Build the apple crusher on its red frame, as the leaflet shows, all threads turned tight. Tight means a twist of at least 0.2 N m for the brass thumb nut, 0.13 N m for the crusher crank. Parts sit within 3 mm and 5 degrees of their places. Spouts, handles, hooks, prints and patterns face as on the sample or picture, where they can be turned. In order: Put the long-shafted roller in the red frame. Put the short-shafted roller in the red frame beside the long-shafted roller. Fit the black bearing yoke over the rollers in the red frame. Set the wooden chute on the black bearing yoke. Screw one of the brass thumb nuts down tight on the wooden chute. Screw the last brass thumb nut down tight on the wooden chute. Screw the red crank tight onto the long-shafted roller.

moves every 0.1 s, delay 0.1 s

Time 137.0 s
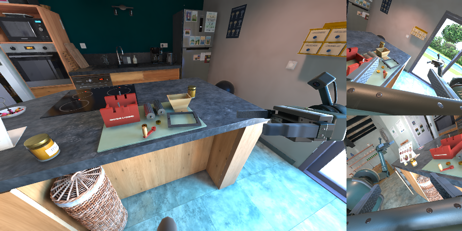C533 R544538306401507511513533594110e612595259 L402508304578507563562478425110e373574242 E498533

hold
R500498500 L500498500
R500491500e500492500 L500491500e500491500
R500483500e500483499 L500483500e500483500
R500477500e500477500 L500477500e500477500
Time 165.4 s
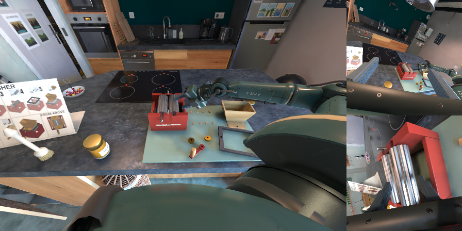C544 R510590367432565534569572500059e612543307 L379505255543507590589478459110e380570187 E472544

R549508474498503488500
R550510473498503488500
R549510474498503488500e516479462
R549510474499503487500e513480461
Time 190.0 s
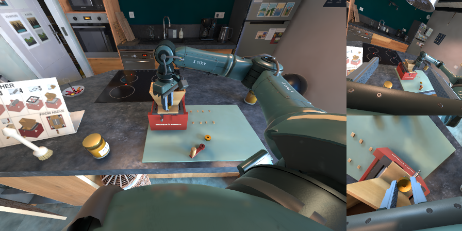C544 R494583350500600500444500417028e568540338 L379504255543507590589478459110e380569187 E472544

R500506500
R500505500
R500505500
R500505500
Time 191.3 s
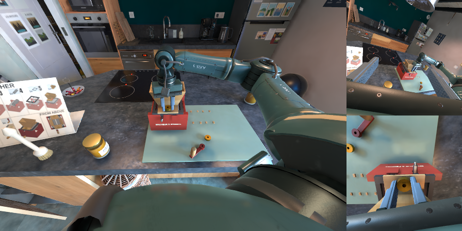C544 R494587350500600500400500497028e568542338 L379504255543507590589478459110e380569187 E472544

R500501500500557500500e501497500
R500501500500557500500
R500501500500557500500
R500501500500556500500
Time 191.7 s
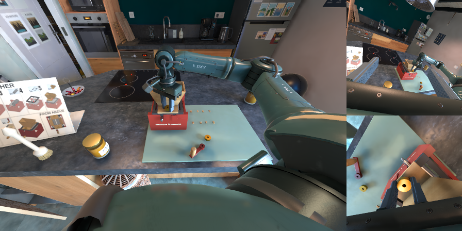C544 R494586350500600500431500572028e568541338 L379503255543507590589478459110e380569187 E472544

R499501500500556500500
R499501500500557500500
R499501500500557500500
R499501501500557500500
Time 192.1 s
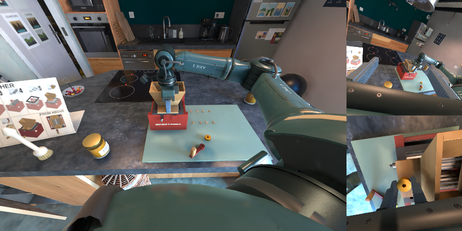C544 R494586350500600500507500600028e568542338 L379503255543507590589478459110e380569187 E472544

R499501501500556500500
R499501501500557500500
R499501501500557500500e501497500
R499501501500556500500
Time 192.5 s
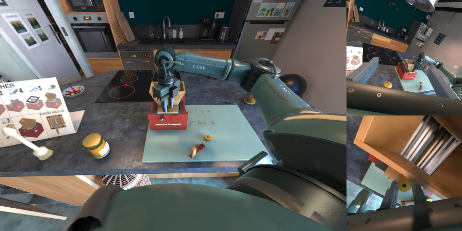C544 R494586350500600500579500562028e568541338 L379503255543507590589478459110e380569187 E472544

R500501501500556500500
R500501501500557500500
R500501501500558500500
R500501501500557500500
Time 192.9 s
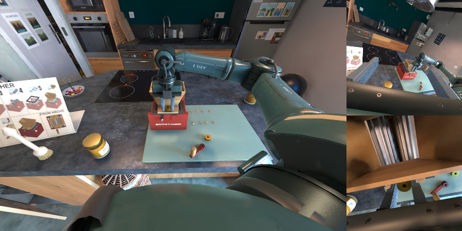C544 R494586350500600500599500483028e568542338 L379503255543507590589478459110e380569187 E472544

R500501501500557500500
R500501501500557500500
R500501501500557500500
R500501501500553500500
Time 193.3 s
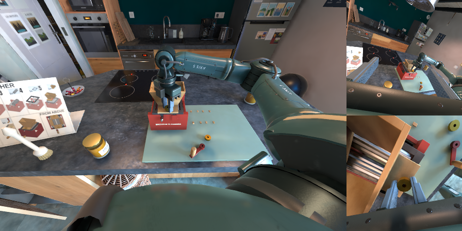C544 R494586350500600500562500421028e568542338 L379503255543507590589478459110e380569187 E472544

R500501501500533500500
R500501501500512500500
hold
hold
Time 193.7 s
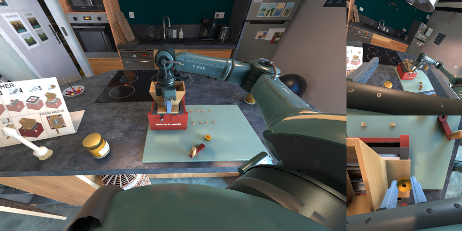C544 R494587350500600500526500403028e568542338 L379503255543507590589478459110e380569187 E472544

R500501501500498500510
R500501501500492500507
R500501500500474500500e501495500
R500499499500457500500
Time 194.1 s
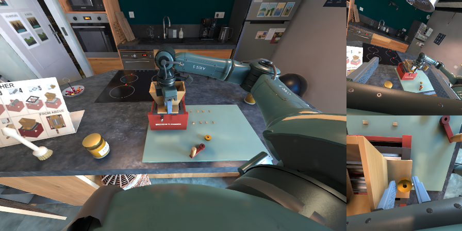C544 R494587350500600500542500409035e568542337 L379503255543507590589478459110e380569187 E472544

R500498500500448500500
R500499500500446500500
R500499500500446500500
R500499500500446500500
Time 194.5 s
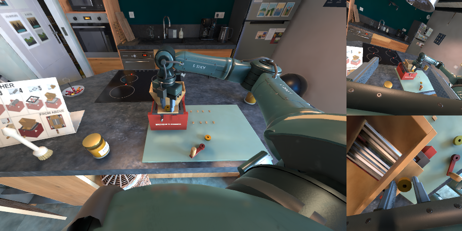C544 R494586350500600500593500464035e568541337 L379503255543507590589478459110e380569187 E472544

R499499500500446500500
R500500500500446500500
R500500500500446500500
R500500500500446500500
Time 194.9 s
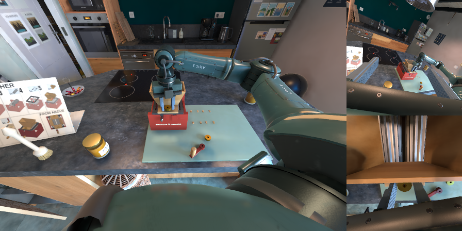C544 R494586350500600500591500542035e568542337 L379503255543507590589478459110e380569187 E472544

R500500500500446500500
R500500500500446500500e500498500
R500500500500447500500
R500500500500447500500
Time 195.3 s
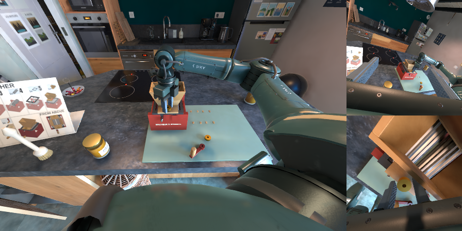C544 R494586350500600500543500590035e568542338 L379504255543507590589478459110e380569187 E472544

R500501500500446500500
R500500500500447500500
R500500500500446500500
R500500500500446500500e501497500
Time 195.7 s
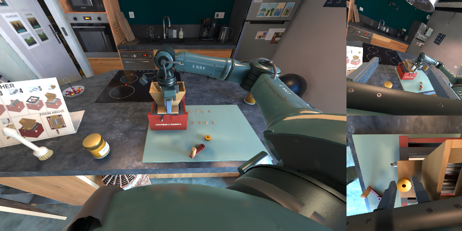C544 R494587350500600500456500590035e568542337 L379504255543507590589478459110e380569187 E472544

R500500500500447500500
R500500500500446500500
R500500500500447500500
R500500500500447500500
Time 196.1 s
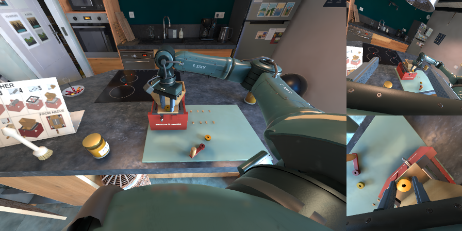C544 R494586350500600500405500531035e568541337 L379503255543507590589478459110e380569187 E472544

R500500500500447500500
R500500500500446500500
R500500501500445500500
R500500501500449499482e501497500
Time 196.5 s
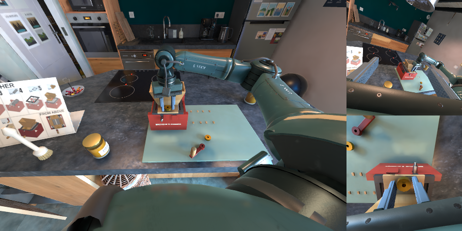C544 R494586350499600500411500455035e568542337 L379503255543507590589478459110e380569187 E472544

R500500500500466499500
R500500499500489500500
R501500500500518500500
R501500500500542500500
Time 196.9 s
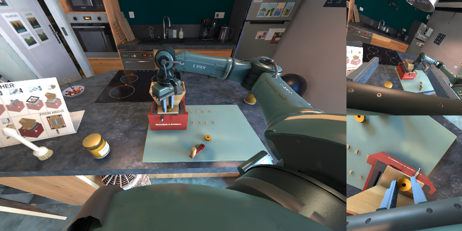C544 R494586350500600500421500438029e568541337 L379504255543507590589478459110e380569187 E472544

R500500500500553500500
R500500499500555500500
R500500499500554500500
R500500499500555500500
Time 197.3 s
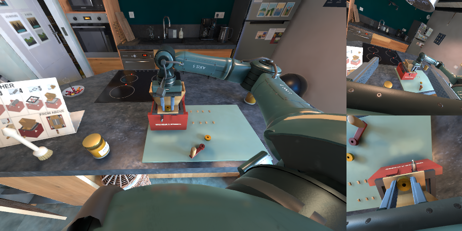C544 R494587350500600500401500512029e568542337 L379504255543507590589478459110e380569187 E472544

R499500499500555500500e501498500
R499500499500554500500
R499500500500555501500
R499500500500554501500
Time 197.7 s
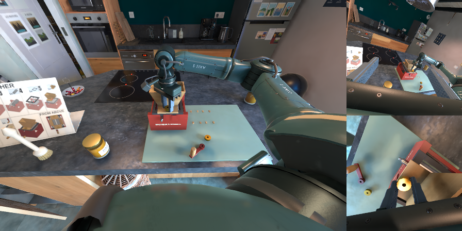C544 R494586350500600500441500581029e568541337 L379504255543507590589478459110e380569187 E472544

R498500500500554500500
R498500500500555500500
R498500500500555501500
R498500501501554501500
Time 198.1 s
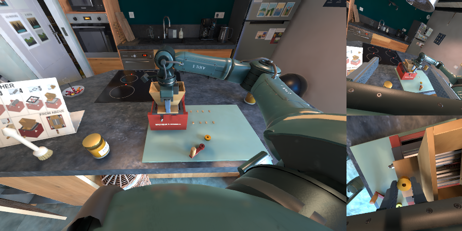C544 R494587350500600500518500598029e568542338 L379503255543507590589478459110e380569187 E472544

R498500501501554500500e501497500
R498500501500555500500
R498500502501554500500
R498500502501555500500
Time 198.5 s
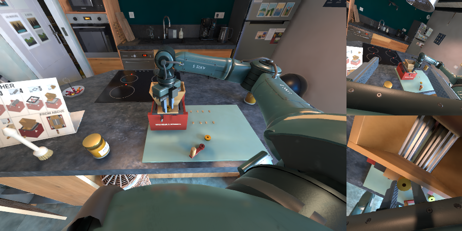C544 R494587350500600499577500564029e568542338 L379504255543507590589478459110e380569187 E472544

R499500502501554500500
R499500502501555500500
R499500502501555500500
R500500502501555500500
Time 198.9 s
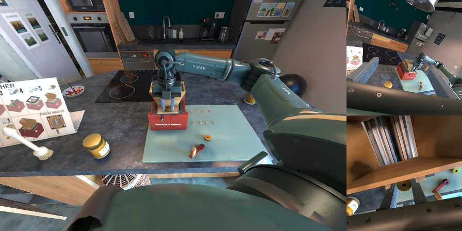C544 R494587350500600499598500479029e568542338 L379504255543507590589478459110e380569187 E472544

R500500502501554500500e501496500
R500500502500555500500
R500500502500554500500
R501500502500551500500
